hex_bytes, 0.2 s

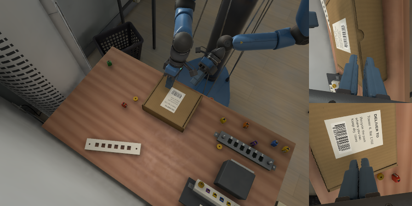R 61 809 446, -18 94 -29, -49 -35 -80, 6. L 188 857 485, -59 53 -61, 50 83 23, 14. Base. Camera 944, -1 92 40, 100 1 0

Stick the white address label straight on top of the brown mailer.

6C289B70B6EE8058008246807BE75775389D9246D1800800800
